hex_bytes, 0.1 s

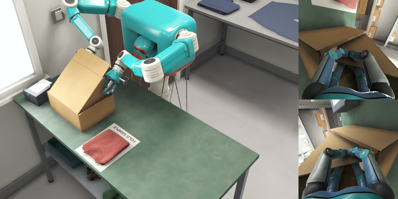R -447 1105 1547, -56 57 -60, 81 52 -26, 5, tips 0 -11 122, 10 0 123, 0 7 123, -7 0 123. L -273 1105 1380, -57 58 -59, 30 -52 -80, 2, tips 0 7 122, 8 0 122, 0 -7 122, -7 0 123. Base. Camera 1257, -2 64 76, 100 3 0

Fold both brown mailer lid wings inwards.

8047FC7FE800800800EC98007EF8018168007FE8008167FF7E8800800800800800800800800FFF800800800800800800800800800800800800800800800
